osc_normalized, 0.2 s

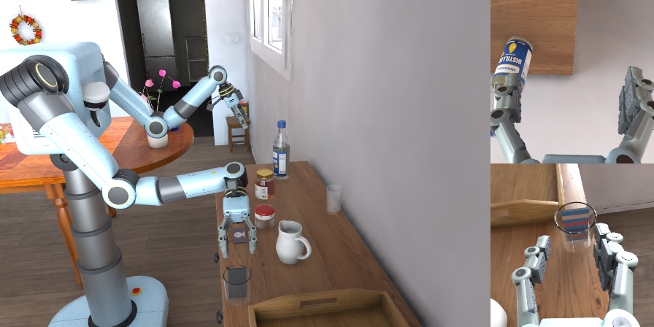R 513 -474 95, -6 -90 -43, -100 9 -4, 51. L 608 241 190, 43 0 -90, 0 100 0, 104. Camera 470 -1180 630, 9 91 -40, 99 -11 -3

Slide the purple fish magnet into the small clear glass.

[0.038, 0.096, -0.082, 0.221, -0.016, 0.013, 0.01, 0.000, 0.000, 0.000, 0.000, 0.000, 0.000, -1.00]
